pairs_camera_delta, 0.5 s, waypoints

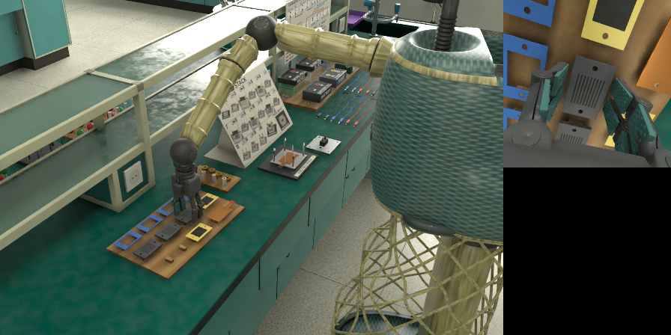R -210 147 1770, 0 85 53, 84 29 -45, 60. Base. Camera 1934, 0 -85 -53

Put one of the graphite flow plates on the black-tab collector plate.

position x=+0 y=+0 z=+0 grip=-15 | base forward=+0 left=+0 turn_left=+0.0
